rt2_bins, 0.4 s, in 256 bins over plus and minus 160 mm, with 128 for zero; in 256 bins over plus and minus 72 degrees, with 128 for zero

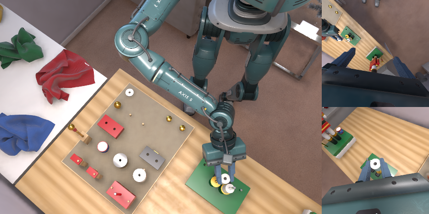R 607 -87 981, 67 21 -71, 30 -95 0, 26. L 513 205 1315, 0 0 -100, 0 100 0, 110. Base. Camera 685 -266 1767, -34 -4 -94, -10 99 0

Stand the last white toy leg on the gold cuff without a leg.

0 128 128 76 128 128 128 214 128 128 128 128 128 128 0 128 128 128
